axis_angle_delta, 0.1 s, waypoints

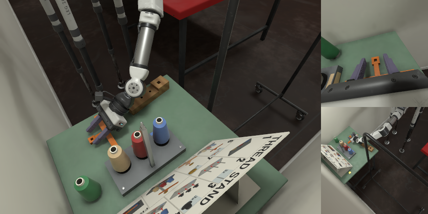R 707 -450 809, -17 -86 -49, -98 19 0, 50. Base. Camera 1135 -504 1379, -46 41 -79, 72 69 -7

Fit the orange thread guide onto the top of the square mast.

position: -0.2 -1.0 -1.4; rotation: 0.09 -0.74 0.67 0.1
base: 0.0 0.0 0.0
